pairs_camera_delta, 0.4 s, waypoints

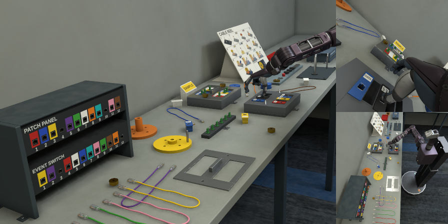R 371 -84 1641, -7 91 40, -82 -28 50, 58, tips 9 5 104, 20 76 105, 6 76 105, -8 34 56, -18 33 50. Base. Camera 529, -8 -95 -32

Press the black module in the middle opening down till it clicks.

position x=+3 y=+12 z=+8 rotation rx=+0.5 ry=+0.2 rz=+0.4 grip=-4 thumb thumb_x=+5 thumb_y=+4 thumb_z=+1 index index_x=+0 index_y=-6 index_z=+0 middle middle_x=-1 middle_y=-5 middle_z=+0 ring ring_x=+0 ring_y=+0 ring_z=+0 little little_x=+0 little_y=+0 little_z=+0 | base forward=+0 left=+0 turn_left=+0.0
